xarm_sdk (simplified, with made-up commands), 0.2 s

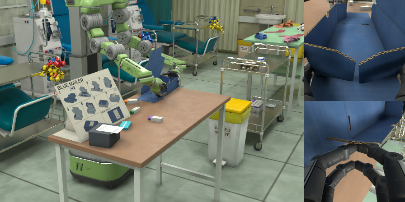R 609 -201 47, 10 81 -58, 7 57 82, 0, tips 19 -1 144, 18 9 144, -18 5 146, -18 -5 146. L 531 65 38, 1 -97 -25, -100 -2 1, 126, tips 18 81 139, 18 -74 143, -18 -76 143, -18 83 139. Base. Camera 1568 -2400 794, -41 86 -32, 90 43 0
right.set_servo_cartesian([609.2, -200.9, 47.3, 125.3, -0.1, 172.9])
right.set_gripper_position(0)
right.move_thumb(18.6, -1.5, 143.6)
right.move_index(18.4, 8.8, 143.8)
right.move_middle(-18.4, 5.1, 146.2)
right.move_ring(-18.4, -4.8, 146.2)
left.set_servo_cartesian([531.0, 64.5, 37.5, 177.7, -75.4, -86.9])
left.set_gripper_position(850)
left.move_thumb(18.3, 80.9, 138.9)
left.move_index(18.4, -74.2, 143.3)
left.move_middle(-18.4, -75.8, 143.3)
left.move_ring(-18.4, 83.2, 139.3)
base.move(0.0, 0.0, 0.0)

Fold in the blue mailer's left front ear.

right.set_servo_cartesian([576.5, -175.9, 43.4, 125.2, -0.1, 177.4])
right.move_thumb(18.6, 17.6, 131.8)
right.move_index(18.4, -20.2, 126.2)
right.move_middle(-18.4, -28.4, 122.5)
right.move_ring(-18.4, 28.7, 122.5)
left.set_servo_cartesian([529.5, 62.6, 32.9, 179.3, -75.0, -88.5])
left.set_gripper_position(837)
left.move_thumb(18.2, 66.7, 143.9)
left.move_index(18.4, -46.2, 149.3)
left.move_middle(-18.4, -25.5, 148.1)
left.move_ring(-18.4, 26.2, 148.2)
base.move(-0.1, 0.0, 0.0)
